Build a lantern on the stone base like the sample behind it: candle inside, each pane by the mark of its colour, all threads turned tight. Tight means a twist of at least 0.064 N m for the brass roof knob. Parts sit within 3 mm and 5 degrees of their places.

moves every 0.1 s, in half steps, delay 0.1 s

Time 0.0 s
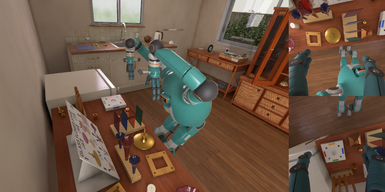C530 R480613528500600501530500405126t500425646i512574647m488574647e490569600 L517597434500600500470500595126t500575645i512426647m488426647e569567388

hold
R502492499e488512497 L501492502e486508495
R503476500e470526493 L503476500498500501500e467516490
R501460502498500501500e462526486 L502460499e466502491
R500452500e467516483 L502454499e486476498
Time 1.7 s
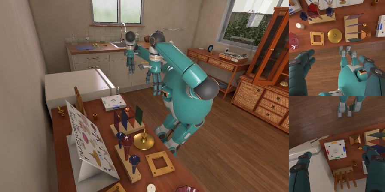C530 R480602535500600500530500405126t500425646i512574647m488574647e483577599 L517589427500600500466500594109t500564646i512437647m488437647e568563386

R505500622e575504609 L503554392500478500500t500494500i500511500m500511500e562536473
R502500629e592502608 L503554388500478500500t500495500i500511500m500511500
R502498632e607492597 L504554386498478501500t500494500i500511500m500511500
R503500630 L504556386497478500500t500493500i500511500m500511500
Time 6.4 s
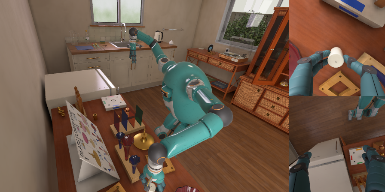C530 R482601592501600500530500405126t500425646i512574647m488574647e530573639 L521671345500600499412501547030t500523645i512476647m488475647e586588375

L506402518
L512396536
L517416565
L518440590
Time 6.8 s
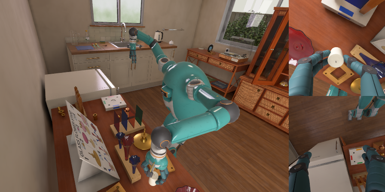C530 R482601592501600500530500405126t500425646i512574647m488574647e530573639 L522651349500600498412501547030t500523646i512476647m488476647e592582376

L505456606
L490458616
L477460618
L467460615
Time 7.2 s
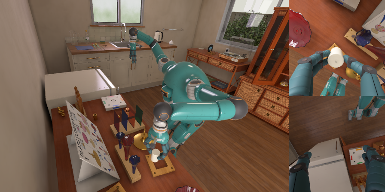C530 R482601592501600500530500405126t500425646i512574647m488574647e530573639 L523640370500600498412501547030t500523645i512476647m488476647e598579377

L465462609
L468466600e448492501
L475474577
L481480552
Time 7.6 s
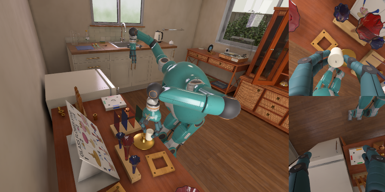C530 R482601592501600500530500405126t500425646i512574647m488574647e530573639 L516632393500600498412501547030t500523645i512476647m488476647e589578377

L492490526
hold
hold
hold
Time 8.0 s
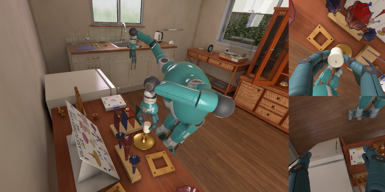C530 R482601592501600500530500405126t500425646i512574647m488574647e530573639 L514629401500600498411501547030t500523646i512476647m488476647e585577377

B501499497
B505495487
B510490474
R495502504500500500500 B515485460
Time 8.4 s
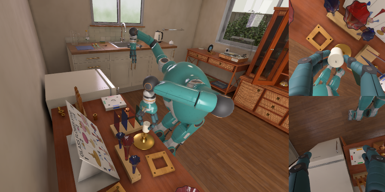C530 R482601593500600500529500404126t500425646i512574647m488574647e531573640 L512629402499600499412500548030t500523645i512476647m488476647e582577378

B519480448
B522476439
B525473432
B526471427
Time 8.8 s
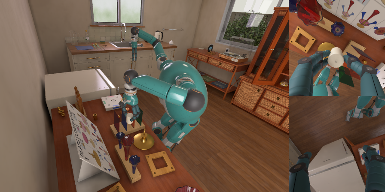C530 R485601617500600500512500401126t500425646i512574647m488574647e544573657 L482629424500600499422500562030t500523646i512476647m488476647e542577390

B527470424
B526470425
B525472429
B523475436
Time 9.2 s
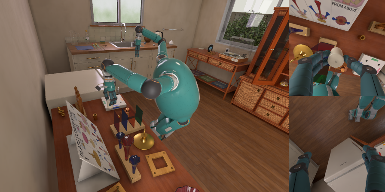C530 R496601648501600500490500401126t500425646i512574647m488574647e562573673 L449630460500600499437501578030t500523646i512476647m488476647e501577413

B520478445
B516483455
B512488467
B507493481
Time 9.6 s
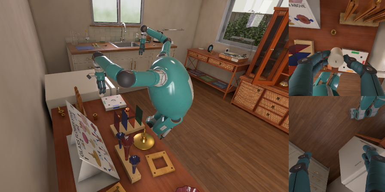C530 R506602666501600500476500403126t500425646i512574647m488574647e573573680 L433629486499600499449501586030t500523646i512476647m488476647e481577429

hold
hold
hold
hold
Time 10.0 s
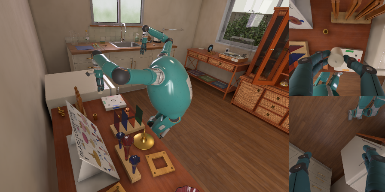C530 R509601669501600500472500404126t500425646i512574647m488574647e576573682 L430629492499600499452501588030t500523645i512476647m488476647e476577434

hold
hold
hold
L509516518
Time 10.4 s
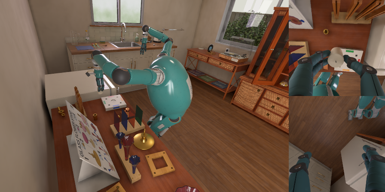C530 R509601669501600500472500404126t500425646i512574647m488574647e576573682 L430629492499600499452500588030t500523646i512476647m488476647e476577434

L519536538500502500500
L530556563
L538570579500504500500
L542580589
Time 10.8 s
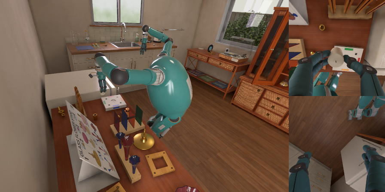C530 R509601669501600500472500404126t500425646i512574647m488574647e576573682 L434636500499600499453500588030t500523645i512476647m488476647e473579436

L545582589500504500500
L541582584500504497500e440526560
L537578575
L526566551500502500500
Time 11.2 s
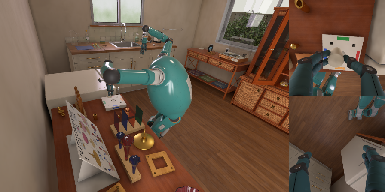C530 R509601669501600500472500404126t500425646i512574647m488574647e576573682 L443654519500600499456501590030t500523646i512476647m488476647e460584447

L515550526
L504526509
hold
hold
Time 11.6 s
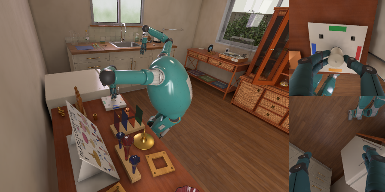C530 R509601669501600500472500404126t500425646i512574647m488574647e576573682 L447665526500600499457501590030t500523645i512476647m488476647e454589454

L500500500
hold
L501500502500502500500
L504502502499502498500
L506508501498502497500
L502514499
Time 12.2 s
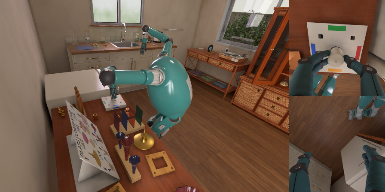C530 R509601669501600500472500404126t500425646i512574647m488574647e576573682 L448665526501600498457502590030t500523645i512476647m488476647e454590455

L499516498t500492498i500509497
L500514500
L500508500
hold
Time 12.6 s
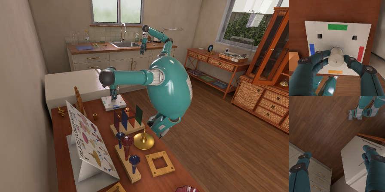C530 R509601669501600500472500404126t500425646i512574647m488574647e576573682 L448668526502600498458503591030t500524646i512477647m488476647e453591455

hold
L500502500t500495499i500504499m500504499
Lt500499500i500500501m500501500
Lt500502500i500499500m500498500
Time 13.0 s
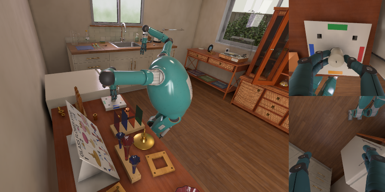C530 R509601669501600500472500404126t500425646i512574647m488574647e576573682 L448668526502600498458502591031t500524646i512477647m488476647e453591455

Lt500503500i500497500m500497500
Lt500504500i500496500m500496500
Lt500508500i500492500m500493500
Lm500495500
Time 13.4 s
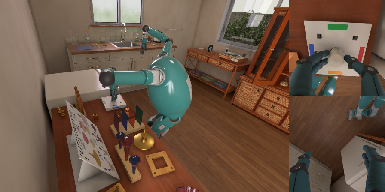C530 R509601669501600500472500404126t500425646i512574647m488574647e576573682 L448669526502600498458503591038t500528646i512473647m488472647e453591455

Li500496500
hold
hold
L500490500
L500472500
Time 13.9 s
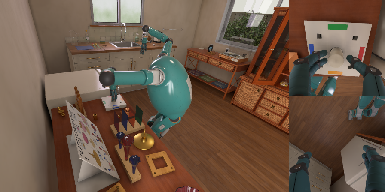C530 R509601669501600500472500404126t500425646i512574647m488574647e576573682 L448669526502600498458503591048t500534646i512468647m488468647e453591455

L500444500500496500500
L503414500500488500500e512456493
L502392499500480500500e518448491
L500380500500474500500e520444493
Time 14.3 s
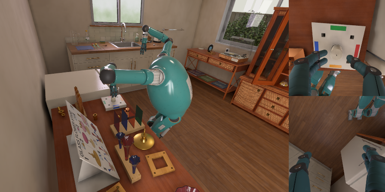C530 R509601669501600500472500404126t500425646i512574647m488574647e576573682 L448657526501600498454503589048t500534646i512468647m488468647e455586454

L493380490500470500500t500499500
L480384477500470500500
L461410455500472500500
L438442432500472500500
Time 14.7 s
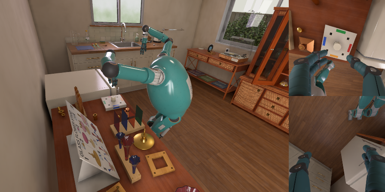C530 R509601669501600500472500404126t500425646i512574647m488574647e576573682 L444629523501600498435502576048t500533646i512468647m488468647e461575450

L423470415500470500500
L416490408500470500500
L414498407500470500500
L414502407501470502500e517506480
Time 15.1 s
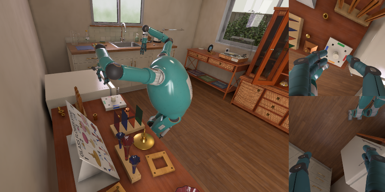C530 R509601669501600500472500404126t500425646i512574647m488574647e576573682 L430623507501600499421502562048t500533646i512468647m488468647e466576443

L413502405500468503500e514504485
L414500407500468503500e502504496
L418510412498472501500e492510503
L425522421498474501500e489508508
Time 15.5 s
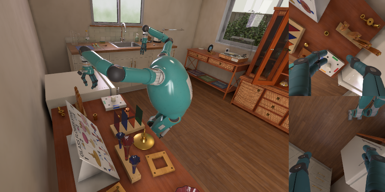C530 R509601669500600500472500404126t500425646i512574647m488574647e576573682 L412623487501600500409501542048t500533646i512468647m488468647e469577440

L442534441500478503500e489512506
L469540469500484503500e491514502
L489534488e500508497
L496518498
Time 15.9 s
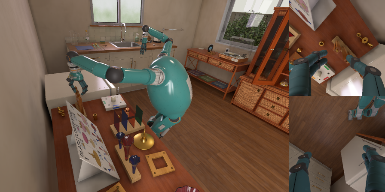C530 R509601669500600500472500404126t500425646i512574647m488574647e576573682 L400630474501600500404501527048t500533646i512468647m488468647e467580441

hold
hold
L501500502500498500500
hold
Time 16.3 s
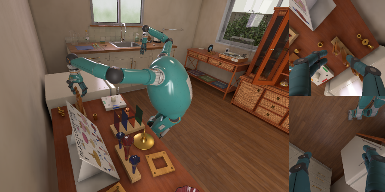C530 R509601669501600500472500404126t500425646i512574647m488574647e576573682 L399632473500600500403500526048t500533646i512468647m488468647e467580441

hold
L497508500t500494500i500506500m500505500
L494516499
L496524501t500494500i500506500m500505500
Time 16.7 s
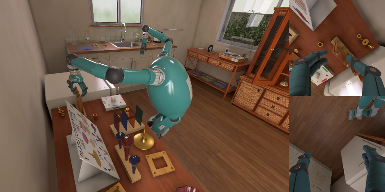C530 R509601669501600500472500404126t500425646i512574647m488574647e576573682 L399633473500600500403500525046t500532646i512469647m488469647e467580441

L498530501t500495500i500506500m500505500
L500532500t500498499i500502499m500501499
L500530500t500492498i500506498m500505499
L500524500t500498500i500502500m500503500
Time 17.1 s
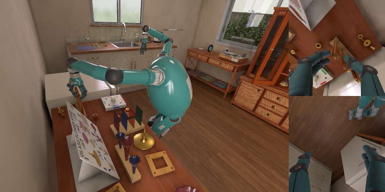C530 R509601669501600500472500404126t500425646i512574647m488574647e576573682 L399639473501600500403501525033t500525646i512476647m488475647e466582441

L500516500t500495499i500504500m500503500
L500508500t500502501i500499501
Li500499500
hold
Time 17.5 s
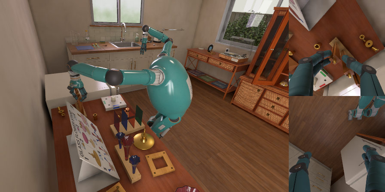C530 R509601669501600500472500404126t500425646i512574647m488574647e576573682 L399643473501600500403501525026t500522645i512479647m488477646e466583441

hold
Lt500495500i500505500m500504500
Li500505500
Lt500494500i500505500
Lt500494500i500505500m500504500
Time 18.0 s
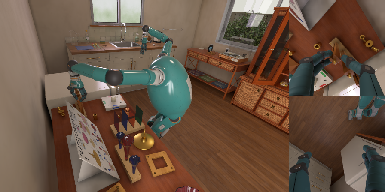C530 R509601669501600500472500404126t500425646i512574647m488574647e576573682 L399643473501600500403501525021t500519646i512481647m488480646e466583441

Lt500494500i500505500m500504500
Lt500499500i500505500
Lt500496499i500503499m500501500
Lt500491496i500506497m500505498
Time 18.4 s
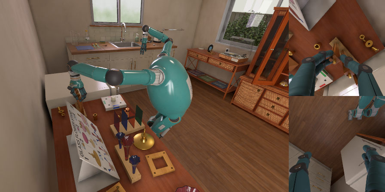C530 R509601669501600500472500404126t500425646i512574647m488574647e576573682 L399642473500600500403501525016t500517646i512484647m488483647e466583441

Lt500486494i500509496m500508497
Lt500486494i500510496
Li500511496m500509497
hold
hold
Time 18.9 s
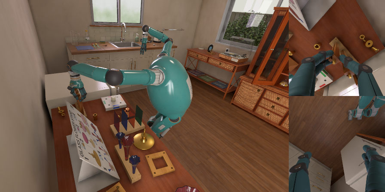C530 R509601669501600500472500404126t500425646i512574647m488574647e576573682 L399643473501600500403501525014t500515645i512484647m488483646e466583441

L500484500
L501466502
L503446508501500502500
L510434517
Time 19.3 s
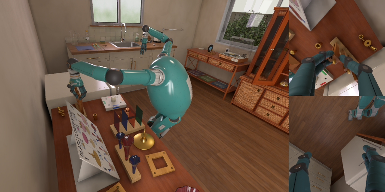C530 R509601669501600500472500404126t500425646i512574647m488574647e576573682 L399638474500600500403500525014t500515645i512484647m488483646e466582441

L527438545500502500500
L542452576499504498500
L552472599499506498500
L559488608e487486520
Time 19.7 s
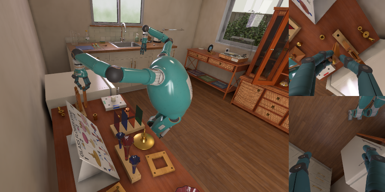C530 R509601669501600500472500404126t500425646i512574647m488574647e576573682 L407626488500600500404500528014t500515645i512484647m488483646e465578443

L562498611500504500500e482486526
L562500611500504500500e475490534
L559502611502506499500e470492543
L559504611502506499500e469490549
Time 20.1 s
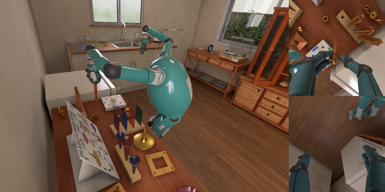C530 R509601669501600500472500404126t500425646i512574647m488574647e576573682 L420625513500600500405500531014t500515645i512484647m488483646e461576450

L557516602
L549526588500504500500
L531536557
L513540528
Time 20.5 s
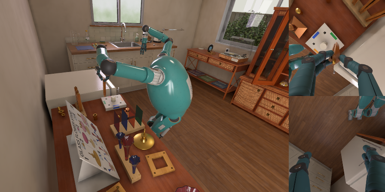C530 R509601669501600500472500404126t500425646i512574647m488574647e576573682 L430629530500600500406500534014t500515645i512484647m488483646e455575459

L503528508
hold
hold
hold
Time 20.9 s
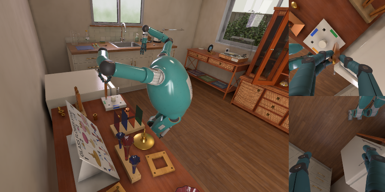C530 R509601669501600500472500404126t500425646i512574647m488574647e576573682 L431634532500600500406500534014t500515645i512484647m488483646e454577461

L494502499499500496500
L490504500500498493500
hold
hold
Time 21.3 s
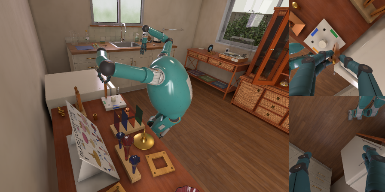C530 R509601669501600500472500404126t500425646i512574647m488574647e576573682 L429635532503600500406503533014t500515645i512484647m488483646e453578461

L500500500
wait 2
L500502500
L501504502
L501512502
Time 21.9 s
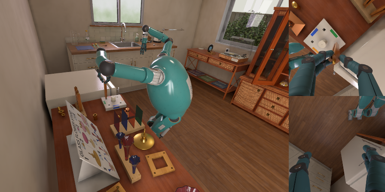C530 R509601669501600500472500404126t500425646i512574647m488574647e576573682 L429635532503600500406503533014t500515645i512484647m488483646e453578461

L500522500
L500526500
L500524500
L500518500
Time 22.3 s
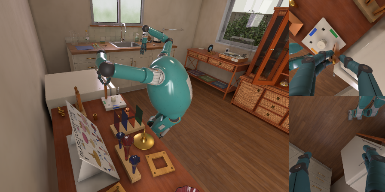C530 R509601669501600500472500404126t500425646i512574647m488574647e576573682 L430639532503600500406503533014t500515645i512484647m488483646e452579461

L500514500
hold
hold
Lm500510496
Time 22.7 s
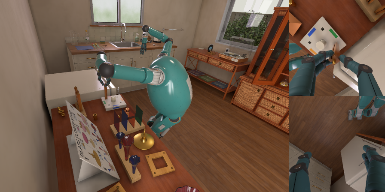C530 R509601669501600500472500404126t500425646i512574647m488574647e576573682 L430642532503600500406503533014t500515645i512484646m488483646e452581461

hold
Lt500491496i500508497m500508497
Lt500497499i500503499m500502499
Lt500501500i500499500m500499500
Lt500502500i500498500m500497500
Lt500503500i500497500m500496500
Lt500504500i500496500m500496500
Lt500507500i500494500m500494500
Lt500505500i500496500m500497500
Li500498500m500499500
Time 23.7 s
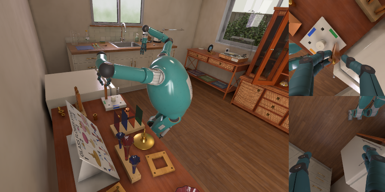C530 R509601669501600500472500404126t500425646i512574647m488574647e576573682 L430642532503600500406503533027t500522646i512479647m488477646e452581461

hold
L500498500
L500484500
L499466498
L498444497
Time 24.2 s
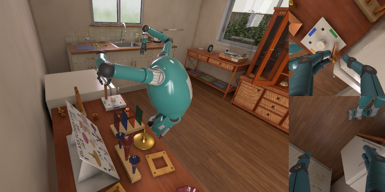C530 R509601669501600500472500404126t500425646i512574647m488574647e576573682 L429638532503600500406503533029t500523646i512477647m488477646e452579461

L493432490e510470500
L476436468500498500500e514474489
L455452444e517486477
L438472422500498500500
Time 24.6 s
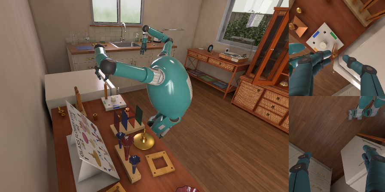C530 R509601669500600500472500404126t500425646i512574647m488574647e576573682 L426626527503600500405503532029t500523646i512477647m488477646e454575460

L430490410500496503500
L424498407
L424500407500498503500
L424502407
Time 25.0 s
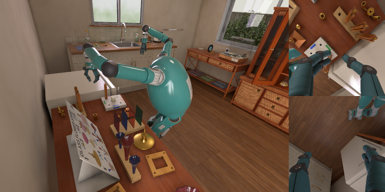C530 R509601669501600500472500404126t500425646i512574647m488574647e576573682 L410624508502600500405502530029t500523646i512477647m488477646e458576453

L426504408500496503500
L432518416e497506500
L442530431500496503500
L465536457
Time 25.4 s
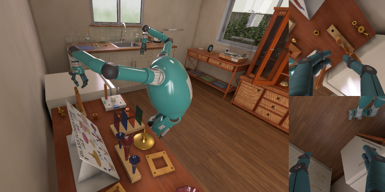C530 R509601669500600500472500404126t500425646i512574647m488574647e576573682 L395626489501600500404501528029t500523646i512477647m488477646e459578451

L483538480
L494524495
L500510500
hold
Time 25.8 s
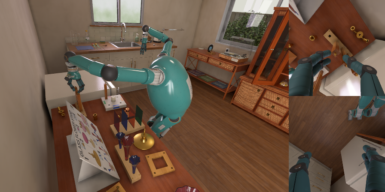C530 R509601669501600500472500404126t500425646i512574647m488574647e576573682 L392633485500600500404500527029t500523646i512477647m488477646e458581451

hold
L500506500
L500516500500498500500
L500524500
